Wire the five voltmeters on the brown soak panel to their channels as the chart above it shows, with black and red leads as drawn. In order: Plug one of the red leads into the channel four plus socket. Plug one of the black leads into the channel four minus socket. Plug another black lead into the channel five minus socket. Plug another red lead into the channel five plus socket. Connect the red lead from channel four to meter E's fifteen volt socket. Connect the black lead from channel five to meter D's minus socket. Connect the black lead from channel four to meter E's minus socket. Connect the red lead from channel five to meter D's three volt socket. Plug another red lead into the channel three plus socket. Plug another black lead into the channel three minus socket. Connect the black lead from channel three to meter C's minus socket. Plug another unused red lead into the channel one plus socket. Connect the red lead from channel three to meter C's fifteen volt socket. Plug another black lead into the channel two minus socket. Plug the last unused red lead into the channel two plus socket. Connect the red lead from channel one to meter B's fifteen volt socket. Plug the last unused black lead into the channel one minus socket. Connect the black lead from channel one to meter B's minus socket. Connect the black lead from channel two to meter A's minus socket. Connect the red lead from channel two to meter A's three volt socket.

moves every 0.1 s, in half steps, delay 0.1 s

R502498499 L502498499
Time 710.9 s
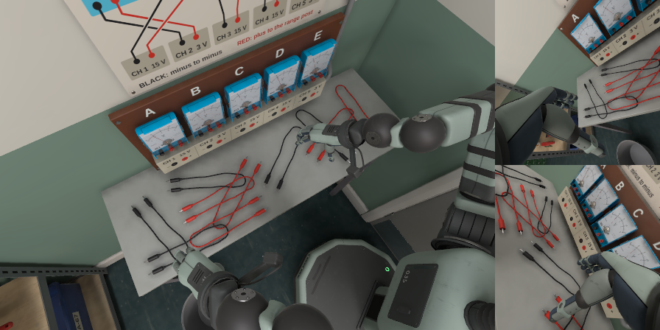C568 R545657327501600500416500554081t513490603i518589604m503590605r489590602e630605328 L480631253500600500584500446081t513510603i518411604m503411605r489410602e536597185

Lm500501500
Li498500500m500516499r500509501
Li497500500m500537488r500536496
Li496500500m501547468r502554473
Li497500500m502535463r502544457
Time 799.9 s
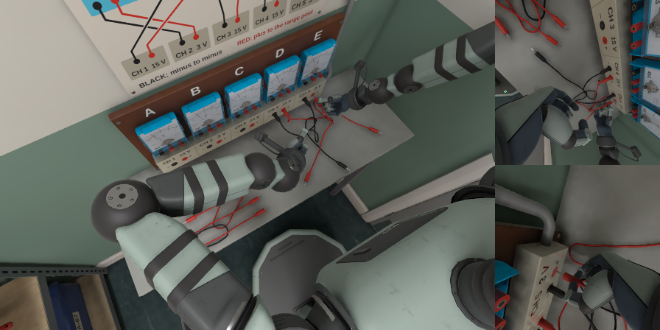C568 R557676376406530514533593519002t515528590i515547592m505538552r491536546e623577345 L537647334554506584507400502011t514477590i515444591m505464563r491466555e456591270

hold
hold
R498496497
hold
R496496500
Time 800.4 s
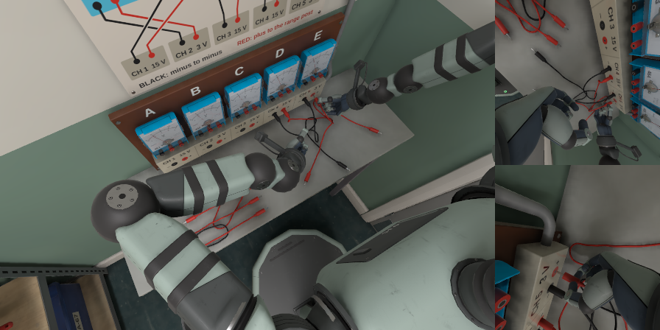C568 R557676376406530515533593519002t515528590i515547592m505538552r491536546e623577345 L537647334554506584507400502011t514477590i515444591m505464563r491466555e456591270

R495498503
R494498506501500494500
R497496507505500492500
R498494508501500502500
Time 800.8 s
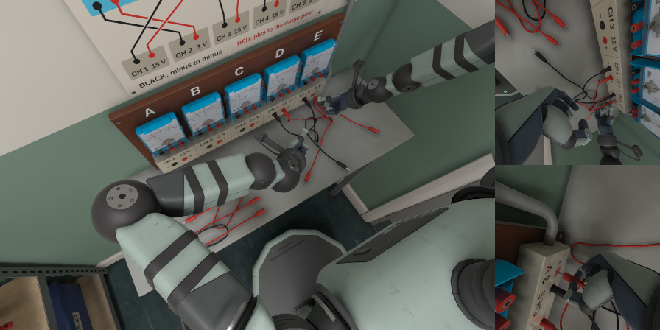C568 R556676377406531514534592519002t515528590i515547592m505538552r491536546e621576345 L537647334554506584507400502011t514477590i515444591m505464563r491466555e456591270

R497494507494500513500t501510495i502491495
R497494507494500513500t501511495i502489494
Rt502513494i503488493
Rt502515493i502485491
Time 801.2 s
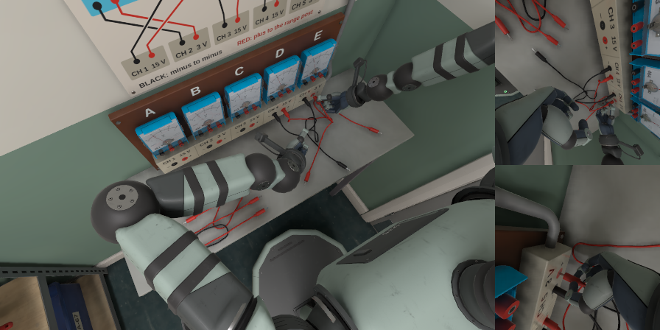C568 R556676378405528514530594517002t514528590i516547592m505538552r491536546e623578345 L537647334554505584507400502011t514477590i515444591m505464563r491466555e456591270

Rt503516491i503484489
R495496503t503517491i504483489
R494494509497500507500
R490494514495500510500
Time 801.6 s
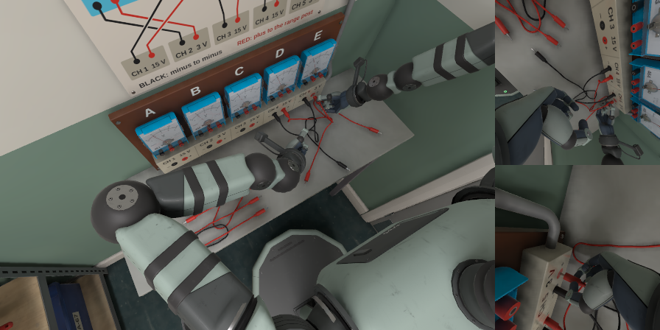C568 R556676378405527514529594516001t514529590i515547592m505538552r491536546e623578345 L537647334554505584507400502011t514477590i515444591m505464563r491466555e456591270

R490492514502500499500
R487490517512500485500
R484488520517500478500
R482488521515500479500
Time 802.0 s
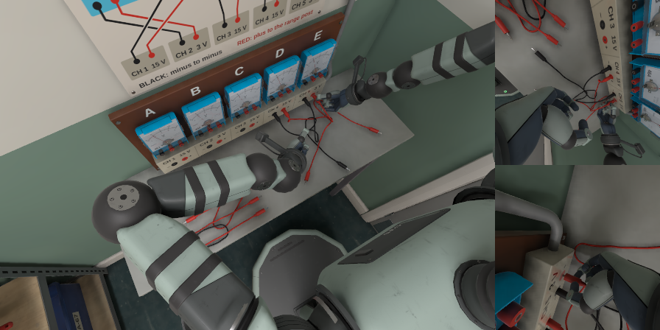C568 R555676380405529514531594516001t512529590i515548592m505538552r491536546e621577346 L537647334554505584507400502011t514477590i515444591m505464563r491466555e456591270

R483488522505500497500
R486492518496500512500
R489490516496500517500
R489490516501500509500
